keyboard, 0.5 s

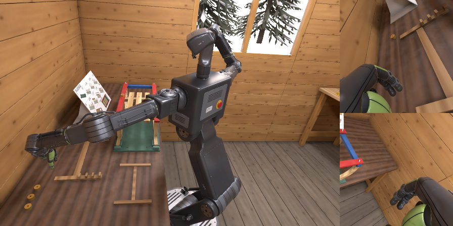R 220 352 1485, 0 100 0, -58 0 81, 34, tips 15 22 125, 24 71 126, 6 72 126, -10 40 66, -22 39 60. L -505 722 744, 0 100 0, 37 0 -93, 36, tips 15 -21 125, 24 -73 126, 6 -72 126, -10 -40 66, -22 -39 60. Base. Camera 831, 4 48 87, 100 -7 0

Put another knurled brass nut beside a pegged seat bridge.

L> a49 f32 s54 q23
